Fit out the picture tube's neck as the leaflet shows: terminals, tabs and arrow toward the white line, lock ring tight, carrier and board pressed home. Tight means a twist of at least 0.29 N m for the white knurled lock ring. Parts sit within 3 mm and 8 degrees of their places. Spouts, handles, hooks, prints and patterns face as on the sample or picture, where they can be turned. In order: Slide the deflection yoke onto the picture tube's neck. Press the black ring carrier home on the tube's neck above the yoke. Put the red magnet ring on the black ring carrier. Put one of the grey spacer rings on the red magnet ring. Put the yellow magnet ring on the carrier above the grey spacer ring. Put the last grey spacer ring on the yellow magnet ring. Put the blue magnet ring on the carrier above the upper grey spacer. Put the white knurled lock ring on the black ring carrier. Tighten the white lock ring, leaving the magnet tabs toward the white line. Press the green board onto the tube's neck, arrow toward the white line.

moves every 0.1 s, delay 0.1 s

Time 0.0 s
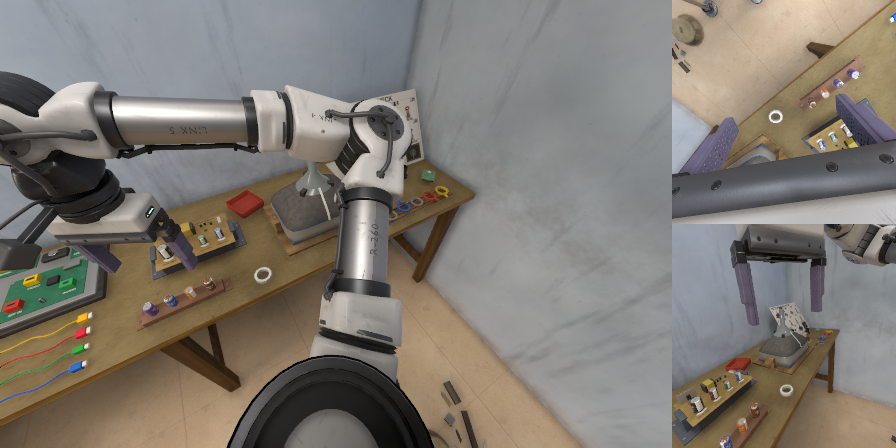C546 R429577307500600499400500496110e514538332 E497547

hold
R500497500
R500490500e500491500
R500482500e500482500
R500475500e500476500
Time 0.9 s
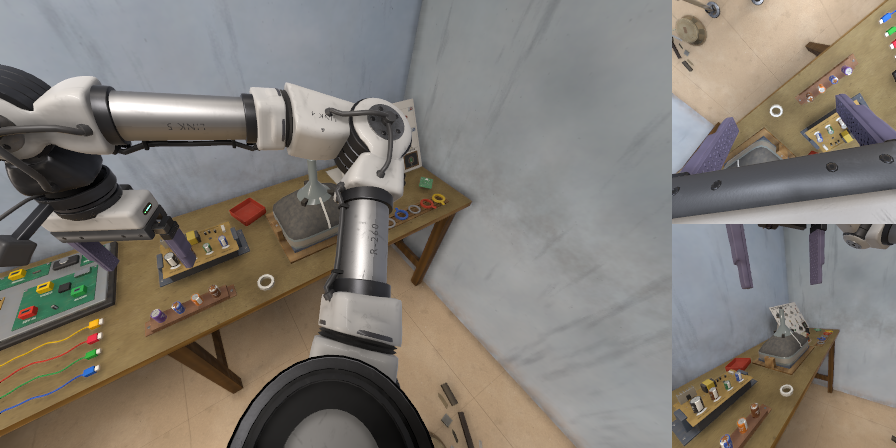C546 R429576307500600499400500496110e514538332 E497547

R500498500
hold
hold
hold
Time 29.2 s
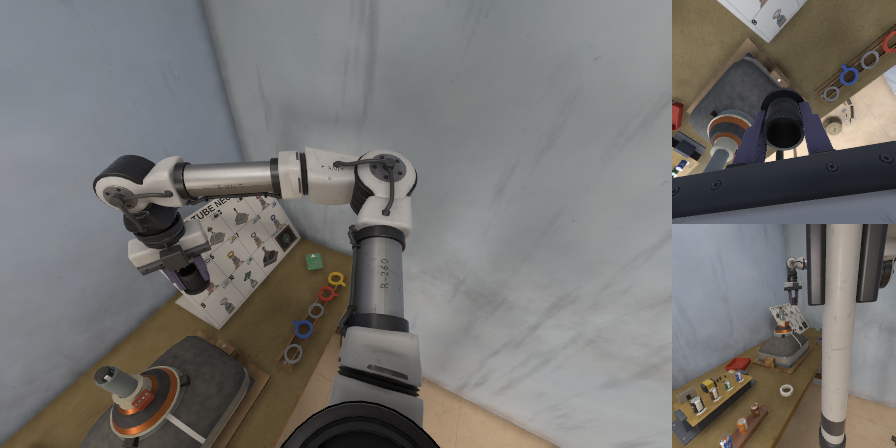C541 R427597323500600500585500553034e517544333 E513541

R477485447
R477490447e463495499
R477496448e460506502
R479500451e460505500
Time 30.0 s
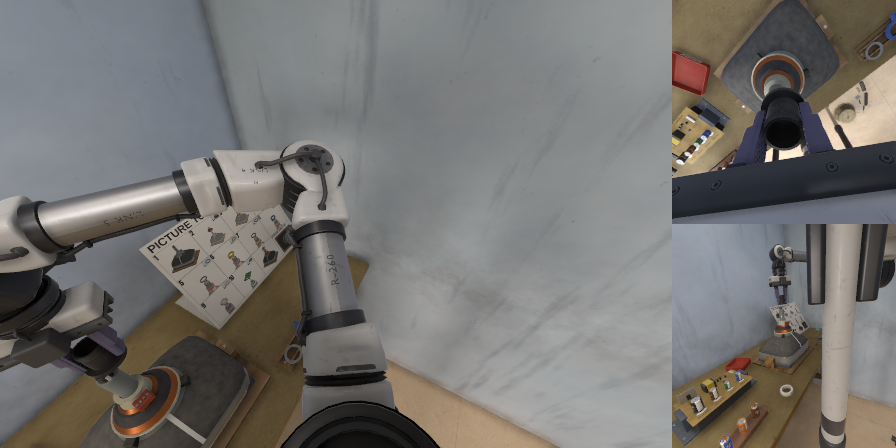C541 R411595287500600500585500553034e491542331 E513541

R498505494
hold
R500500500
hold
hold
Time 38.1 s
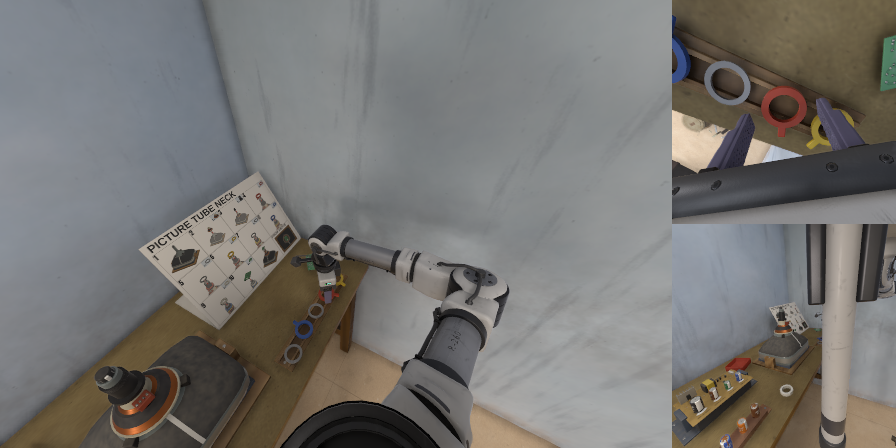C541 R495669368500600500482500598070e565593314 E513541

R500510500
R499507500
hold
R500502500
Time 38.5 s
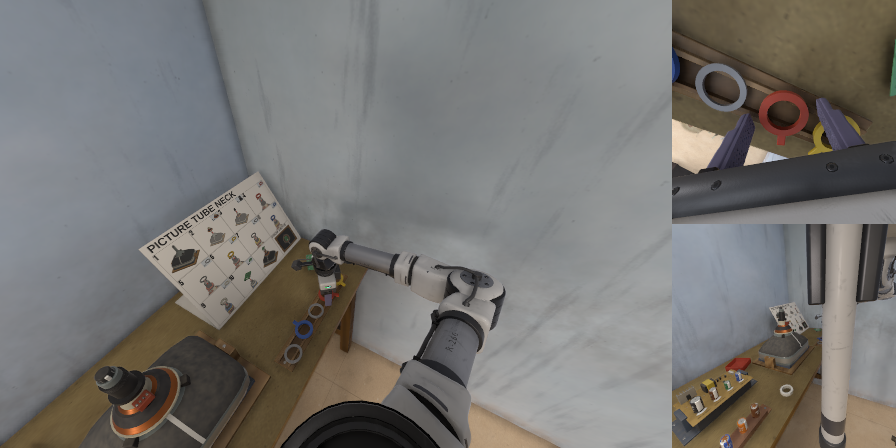C541 R494672368500600500482500598070e564594314 E513541

hold
R500500500500500500472
hold
hold
hold
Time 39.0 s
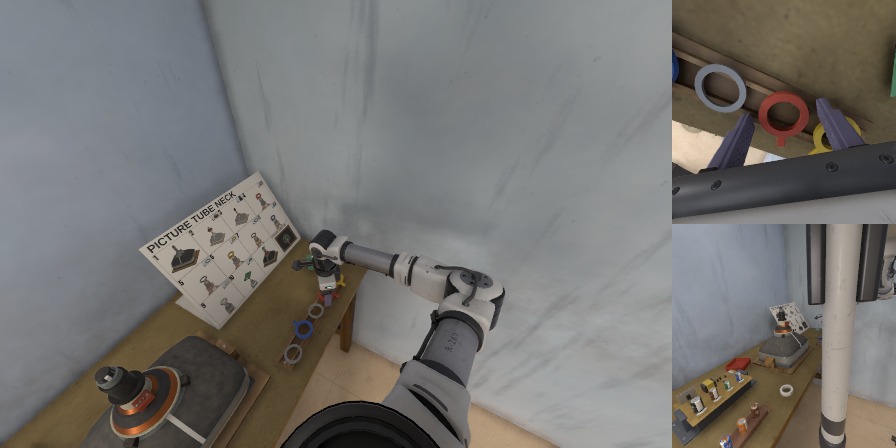C541 R494672368500600500482500598068e564594314 E513541

hold
hold
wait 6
R500493500
R499485498
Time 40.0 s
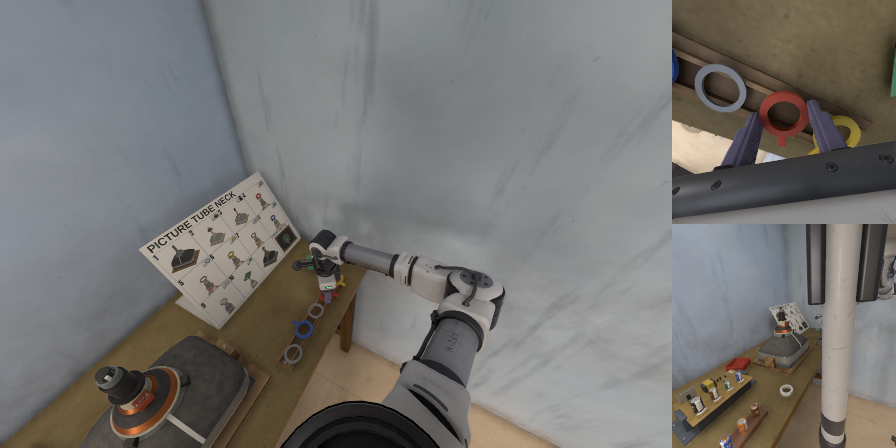C541 R494672368500600500482500598051e564594314 E513541

R494475494
R487469487500502500500
R480464480500503500500
R473463474500504500500e498487505
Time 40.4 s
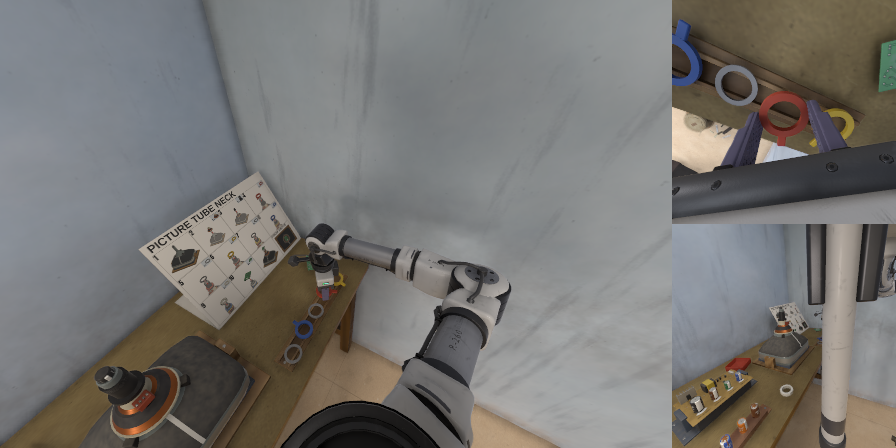C541 R491662365500600500484500599051e565588315 E513541

R470463470500503500500e493489508
R468464468500503500500
R467465467500504500500
R466466467499504500500
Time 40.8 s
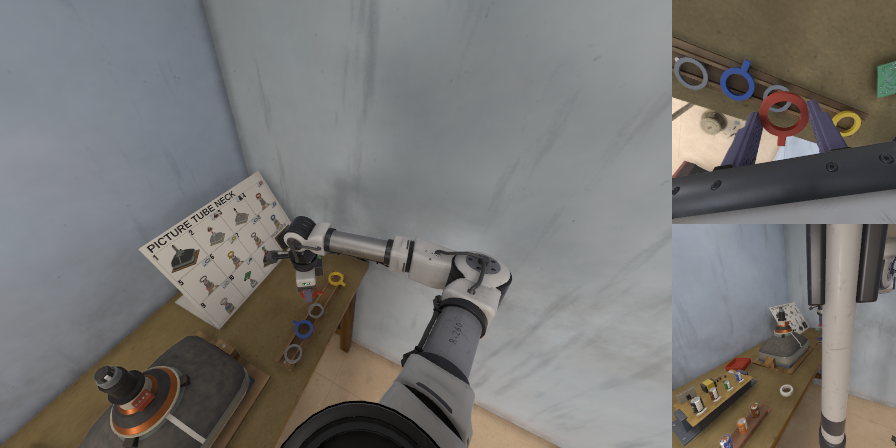C541 R479647353500600501489499599051e562583318 E513541

R466467467499504500500
R467467467500503501500
R466468466500504501500
R466468466500504500500
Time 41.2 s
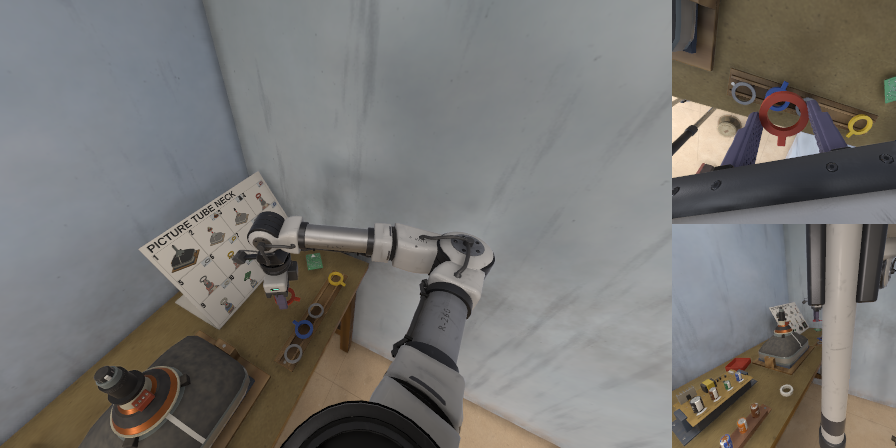C541 R465633339499600501494499600051e553577325 E513541

R465469466499504500500
R465469467499503500500
R465469466500503501500
R465469466500504501500e459483514
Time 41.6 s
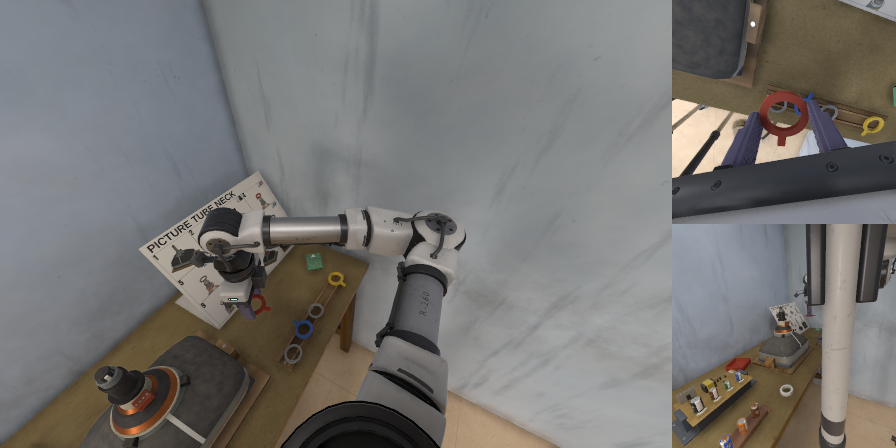C541 R451620325500600500499500600051e539569332 E513541

R465470465500504500500
R465471466499504500500
R464472466500503500500
R464473465500503501500
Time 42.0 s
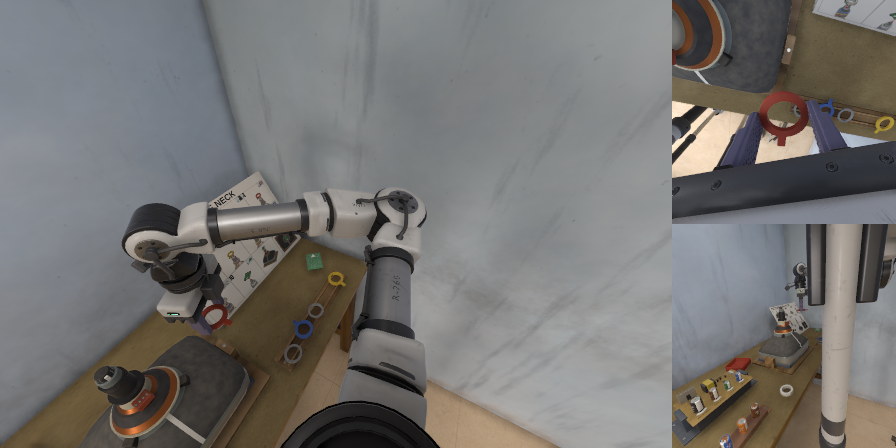C541 R436608311499600500505500600051e521560336 E513541

R463474464500504501500
R463475464500504501500
R464479466500504500500
R468485469499503500500
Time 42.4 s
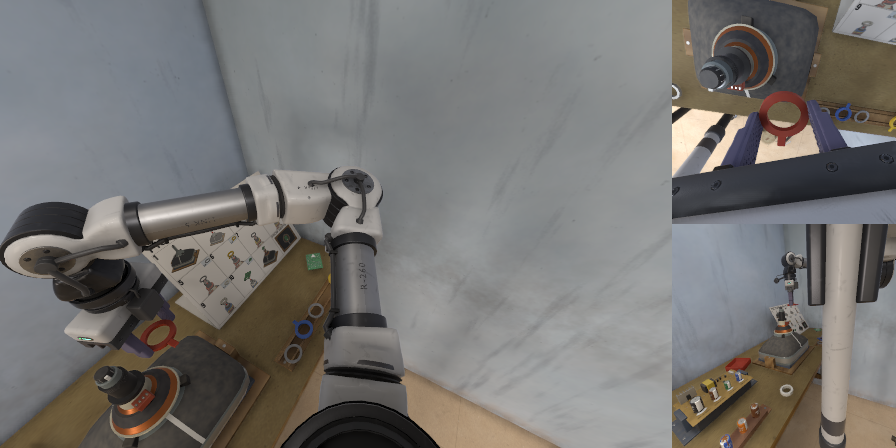C541 R421597297499600501510500600051e500551335 E513541

R473494475499503501500e464494494
R479502480500503501500
R487508488
R494510494500501500500
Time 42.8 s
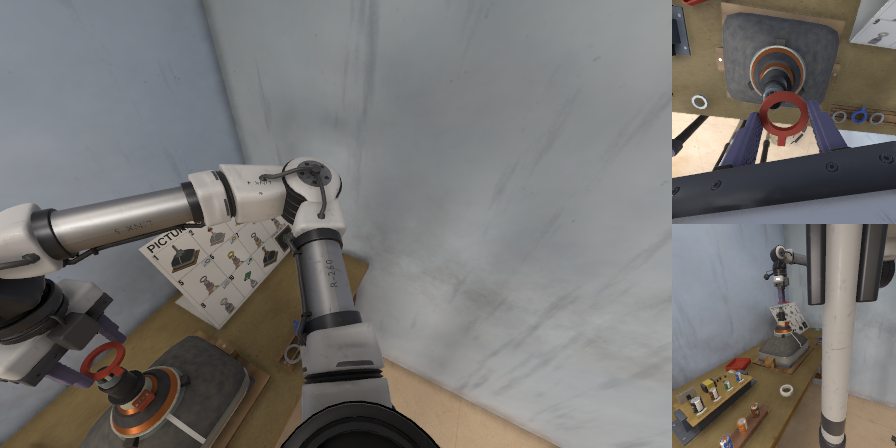C541 R411596287499600500514500599051e488549333 E513541

R498507499
hold
R500501500
hold
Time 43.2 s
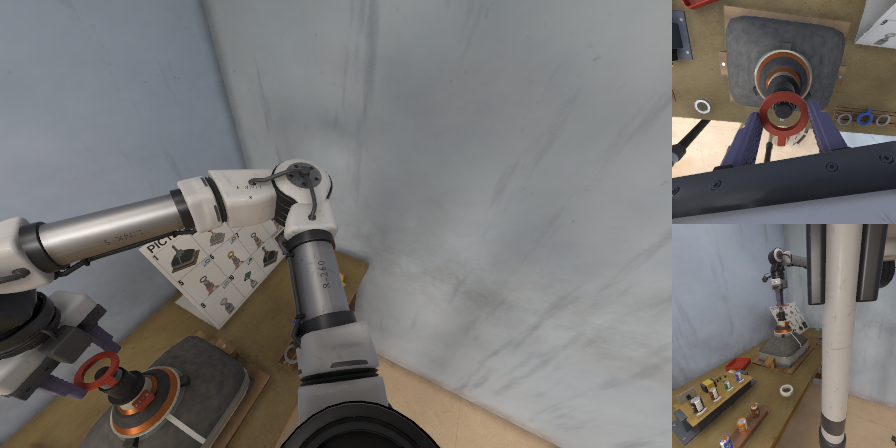C541 R410598286499600500515500599051e488550333 E513541

hold
R501505499501500505500
R501511499501500510500
R502515499501500512500
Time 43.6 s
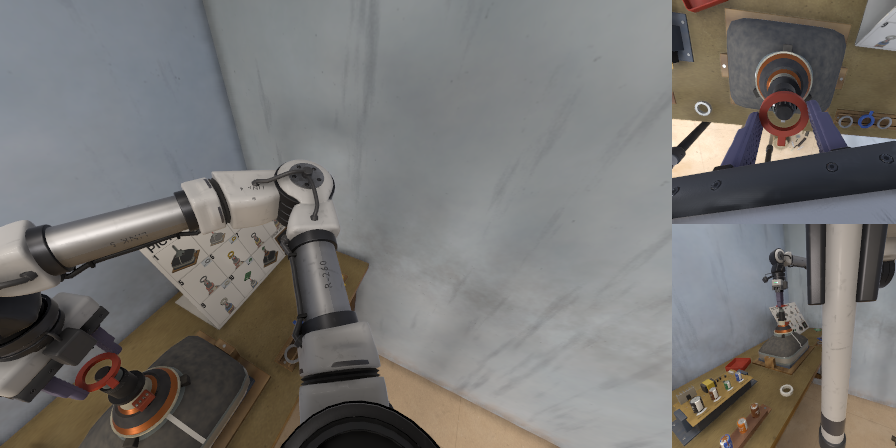C541 R411600286492600501515500599051e491551334 E513541

R502515500501500510500
R501512500501500506500
R500508500
R498504500
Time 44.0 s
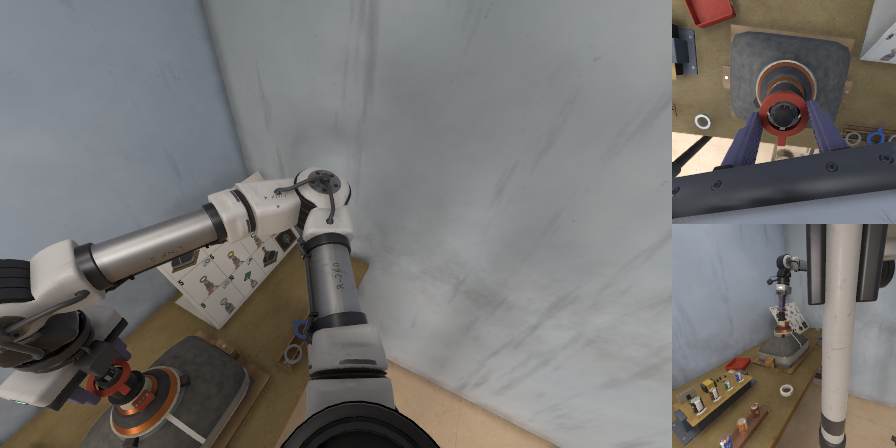C541 R411605286483598502515500599051e495555335 E513541

R497502501
R498502501500500498500
R499504500500500496500
R500505500499500491500
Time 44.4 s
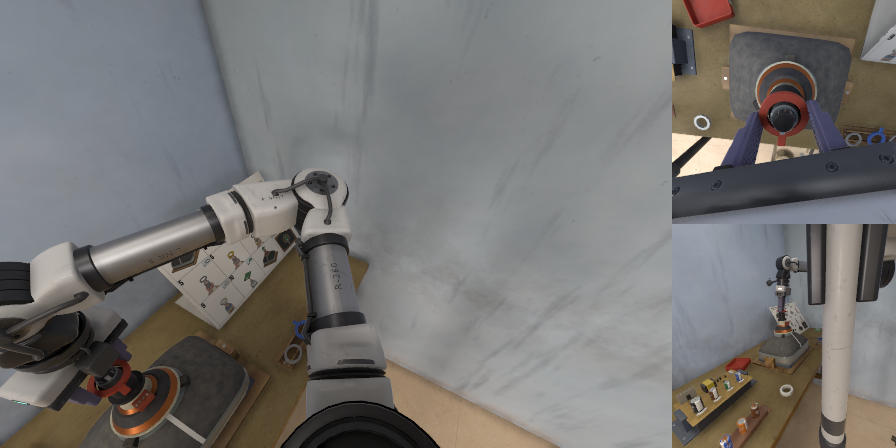C541 R410606286486599502515500599051e493555335 E513541

R500505500498500487500
R500503500498500490500
hold
hold
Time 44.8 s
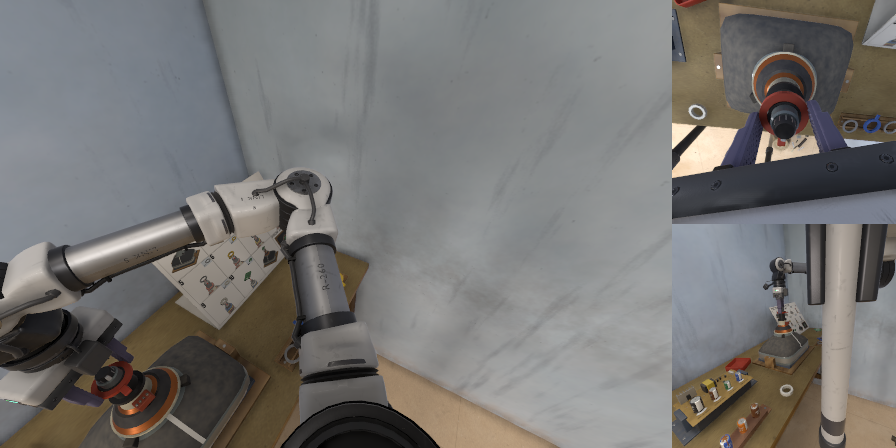C541 R410608286498600500515500599051e488554334 E513541

R501504500
R500510500
R500516500
R500518500
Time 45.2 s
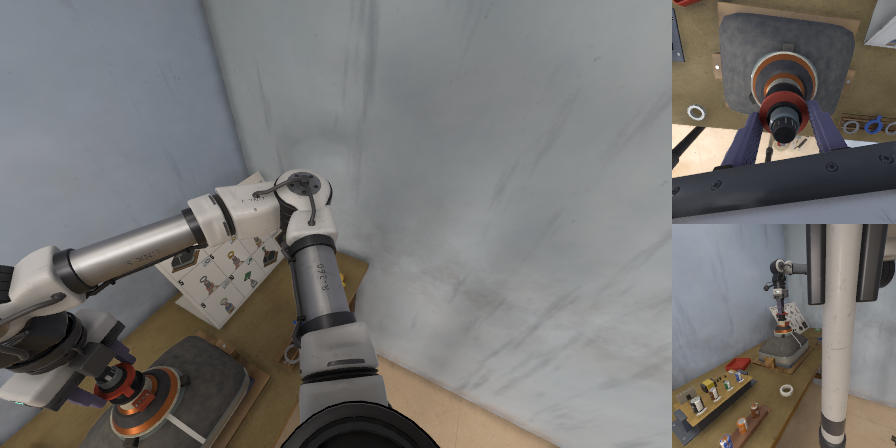C541 R410611286498600500515500599051e488555334 E513541

R500516500
R500512500500500500512
R500507499
hold
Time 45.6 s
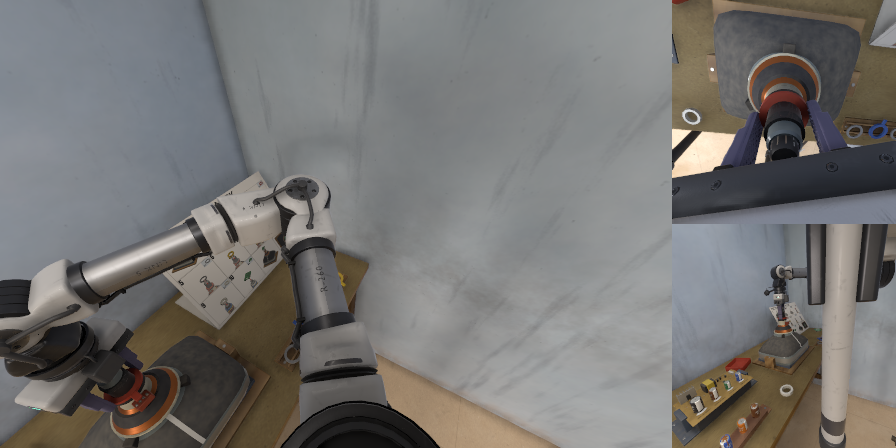C541 R410616286498600500515500599051e488558335 E513541

hold
hold
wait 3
R500492501
R500484501
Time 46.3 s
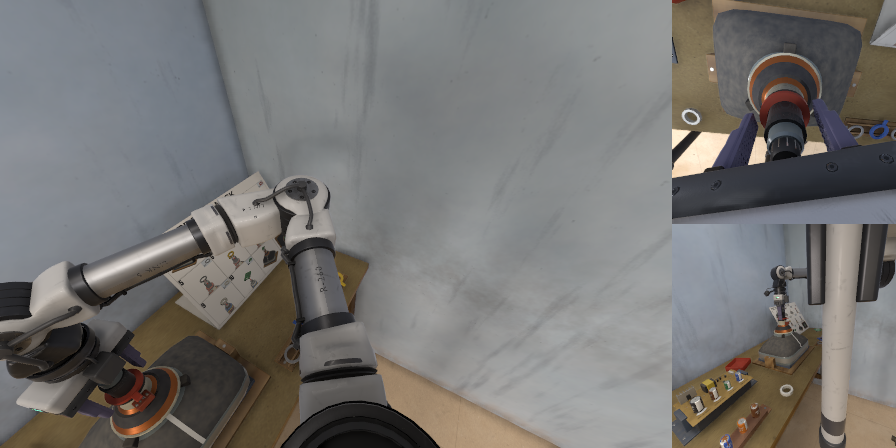C541 R410617286498600500515500599063e488557335 E513541

R501473500500499499500
R501466500500498499500e500487497
R502463501500496500500e502487497
R504467502500495500504e504487497
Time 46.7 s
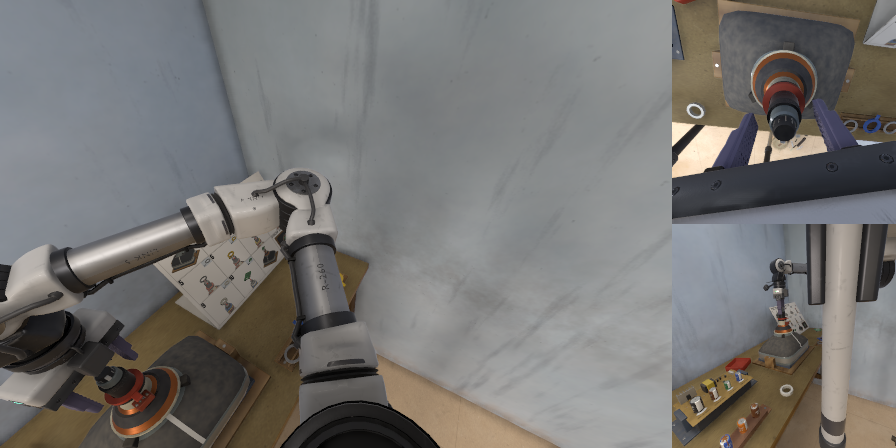C541 R411605286499600500513500599063e488552334 E513541

R510476505500495500500e509492499
R518487510501495499500
R528499516500495499500
R535508520500495500500
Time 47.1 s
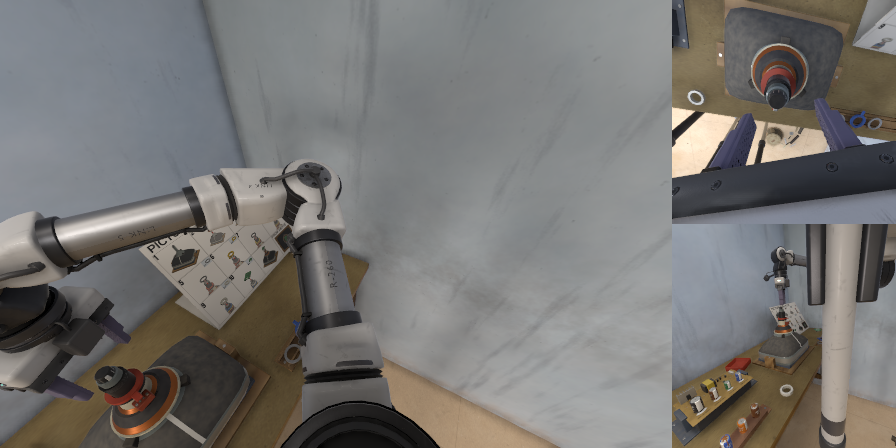C541 R416596289499600501505500600067e496551335 E513541

R540519522500495500500
R541527523500495500500
R540534522500495499500
R539537521500495499500
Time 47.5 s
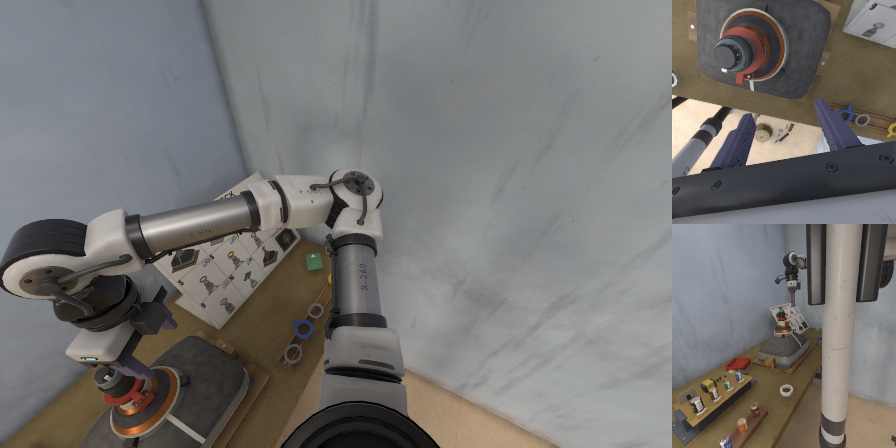C541 R432605298498600500498500600067e516559336 E513541

R537539520500495499500
R536541520500495500500e546531491
R534542519500495500500e546532489
R533542518500495499500
